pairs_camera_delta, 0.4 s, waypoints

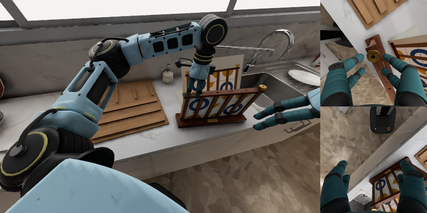R 306 61 248, 0 66 75, -85 -39 35, 112, tips 19 -66 131, 19 66 131, -19 66 131, -19 -66 131. L 145 -69 471, 0 66 75, 30 -72 63, 41, tips 19 28 131, 19 -29 131, -19 -28 131, -19 28 131. Base. Head 32 49. Camera 1481, 0 -66 -75

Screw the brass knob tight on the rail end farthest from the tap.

R: position x=+0 y=+0 z=+0 index index_x=+0 index_y=+0 index_z=+0 middle middle_x=+0 middle_y=+0 middle_z=+0 | L: position x=-4 y=-14 z=+11 rotation rx=-0.2 ry=-40.4 rz=-45.9 grip=-1 thumb thumb_x=+0 thumb_y=+0 thumb_z=+0 index index_x=+0 index_y=+0 index_z=+0 middle middle_x=+0 middle_y=+0 middle_z=+0 ring ring_x=+0 ring_y=+0 ring_z=+0 | base forward=+0 left=+0 turn_left=+0.0
